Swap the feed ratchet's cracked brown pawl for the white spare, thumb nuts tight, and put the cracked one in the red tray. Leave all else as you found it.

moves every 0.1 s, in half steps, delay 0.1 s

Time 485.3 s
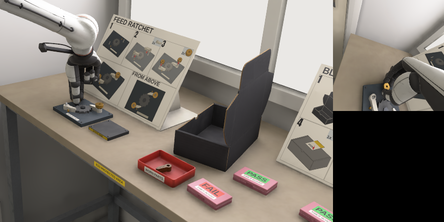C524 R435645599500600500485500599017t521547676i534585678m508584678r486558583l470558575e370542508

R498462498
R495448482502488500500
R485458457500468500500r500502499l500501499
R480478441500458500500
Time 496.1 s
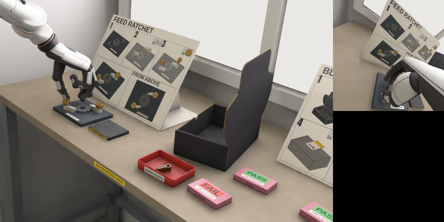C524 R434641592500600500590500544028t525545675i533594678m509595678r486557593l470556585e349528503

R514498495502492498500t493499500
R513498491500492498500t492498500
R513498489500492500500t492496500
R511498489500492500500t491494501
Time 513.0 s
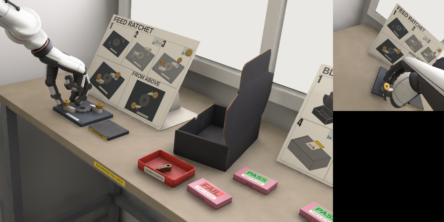C524 R430642585500600500582500558033t519543675i536595678m507598679r486559584l469557576e346524496

R498496498t501497501i499499500r500500505l500500504
Rt498501500r500500503l501500502
Rr500500503l501500502
R500498498500498500500l501500502
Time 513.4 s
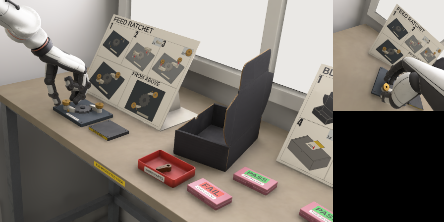C524 R429641585500600500582500558036t522538677i534594678m509595678r486558591l469556582e346524496

R498500498500488500500r500499502l501500502
R498500496500478500500
R500498496500472500500l501499501
R502498496500472500500r500500501
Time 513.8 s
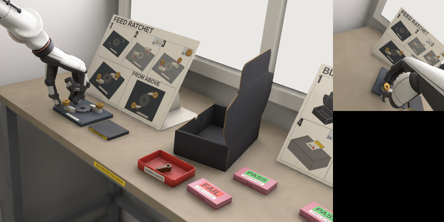C524 R429642585500600500575500566035t521538677i534594678m509595678r486557593l470556584e346524495

R502498498500472500500
R500498498500472502500
R500498498502470502500
R500498498502466500500
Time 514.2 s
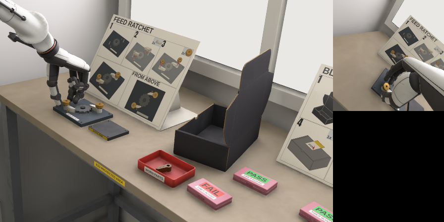C524 R429642585500600499559501581035t521538677i534594678m509595678r486557594l470555584e348524494

R500500498500464500500
R500498498500460502500
R502498498502454502500
R500498498502452502500
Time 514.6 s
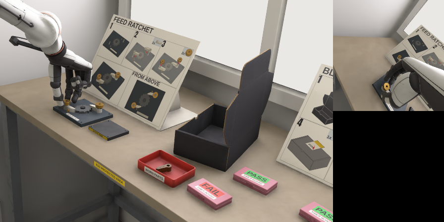C524 R430642585500600499533501594035t521538677i534594678m509595678r486557594l470555584e353526495

R500500496500450502500
R500500496500458502500
R502500496500480502500
hold
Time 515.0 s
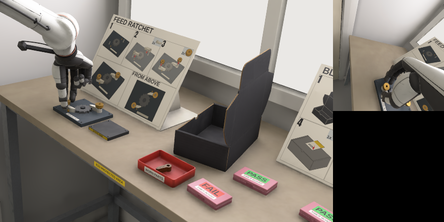C524 R430642585500600500502500600035t521538677i534594678m509595678r486557594l470555584e359530497

R498498498500500500500
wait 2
R498502498500510500500t500505500i499493500m500495500
R498504498500518500500
Rt500505500i500493500m500495500
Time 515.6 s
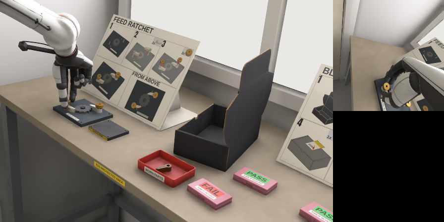C524 R430642585500600500504500600033t521539677i534593679m509593678r486557594l470555584e359530497

R498498500500504500500t500504500i500493500m500494500
Rt500504500i500493500
R498498498t500504500i500498499m500494500
R498498492t500499500m500494500
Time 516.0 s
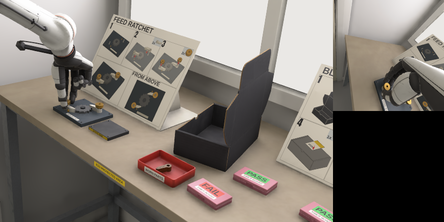C524 R429642585500600500510500600019t521545677i534584679m509586678r486557594l470555584e358529497

R497500484500502500500t501509498i499492498m500496498r500500499
R497500482500518500500t503525491i497482495m499487493r500500496l500501497
R497500482500536500500t505540483i495474491m499478488l501500496
R495500484500546500500t505540482i494471488m499474487r500500496l501501496
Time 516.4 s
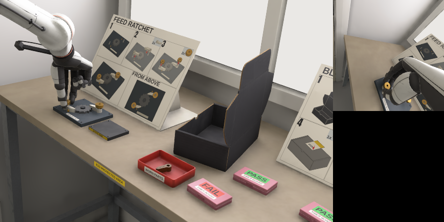C524 R429642584500600500515500599016t521550676i535586680m509588679r486557593l470555584e357528495

R495500486498546500500t506537483i493470488r500500496l501501496
R495500488498542500500m498473486r500500496
R495500488498538498500t508537482i492472488m497473487r500501496l500501497
R495500488498534498500i492473489r500501496l500501497
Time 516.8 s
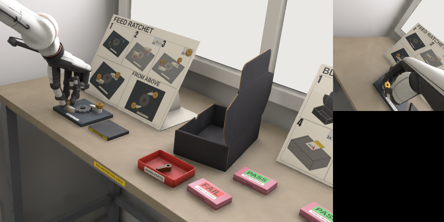C524 R429642584499600501546500589012t517554674i537585679m510590679r486557587l470557578e350525493

R497500488498530500500
R497498488498528500500t511535483m498471486r500501496l500501497
R499498488496528500500
R499498488496528500500t511535484m499471487r499501497l500501497
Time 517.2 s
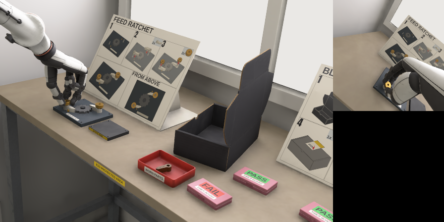C524 R428642584500600501565499576011t515556673i536584679m508592680r486558583l469558575e347523493

R499498488498528500500t511535484i493472489m501470487r499502498l500501498
R499498488498528500500
R499498490498524500500
R500498492496514500500i489473489m500468485r500502499
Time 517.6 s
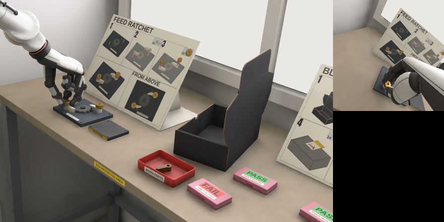C524 R427642584500600501578499562007t514558673i539581679m507591680r486560580l469559572e345523494

hold
hold
R499498490498502500500
Rt513534484m498468485
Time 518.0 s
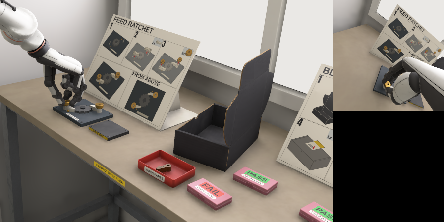C524 R427642584500600501581499558008t514558673i539581679m509592681r486561579l469559572e344523494

hold
R501500492t508520493i493485494m499481493
R506500496t501502500i499499500m500498500
R510502499t500499500i500501500m501501500
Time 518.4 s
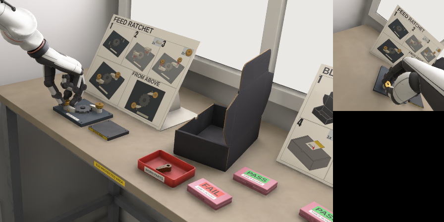C524 R427642584501600501581499558008t513558673i539581679m509592681r486561579l469559572e344523494

R512502503t501499499i500502500m501502500
R512502503t501500499i500503500m501503500
Rt501501499i500503500m500503500
R504498500t504494501i500510499m500506499r500499502l500499502
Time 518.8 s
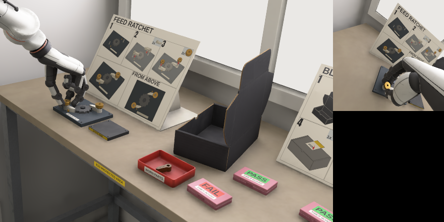C524 R429643585500600500582500558016t512551674i539584679m509593681r486561579l469559572e346524496

Rt508488502i498512499m500507498r500497509l501497508
R502496500t510486502i497508499m500503498r500498506l501498505
R500492498i496503500m500498499r500496506l502497505
R500490498t502498501i497499500m500495499r500497505l501498504
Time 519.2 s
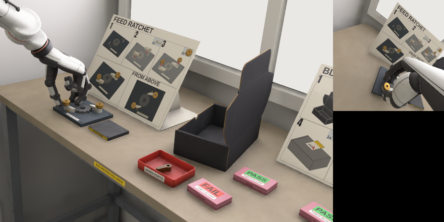C524 R429643585500600500582500557036t520540676i537595678m509600679r486559586l469557578e346524496

Rt499502501l501498504
Rm500497500r500500503
Rr500501502l500500502
R498498498m500499500r500501502
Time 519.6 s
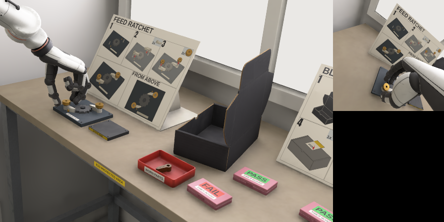C524 R429642585500600500582500557035t521538677i534594678m509595678r486556591l470554582e346524496

R498498498500494500500r500501502l500501502
R498498498500484500500
R500498496500476500500r500500501
R500498496500474500500
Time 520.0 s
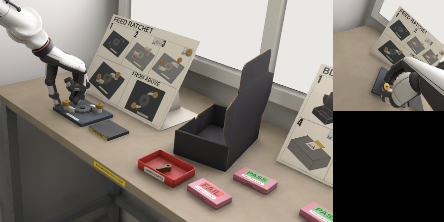C524 R429642585500600499577500564034t521538677i534594678m509594678r486557593l469555584e346524495

R502498496500472500500
R500500498502472502500
R500500498502472502500
R500498498500472500500
